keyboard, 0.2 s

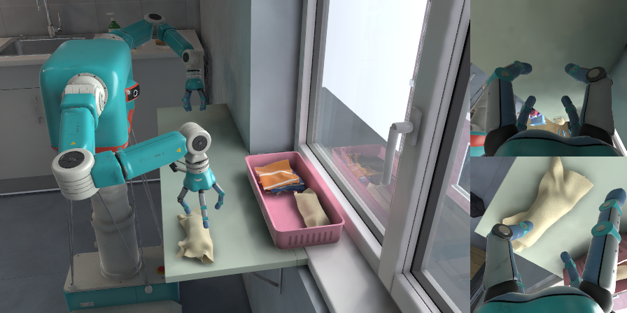R -95 678 980, 6 100 1, 98 -6 17, 65, tips 0 -40 123, 93 0 111, 0 39 123, -91 0 113. L -175 679 1730, 4 94 -35, 77 19 61, 69, tips 0 41 123, 42 0 123, 0 -41 123, -41 0 123. Base. Camera 768, 0 47 88, 100 1 0

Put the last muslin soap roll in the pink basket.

R> a7 f3 s2 j1
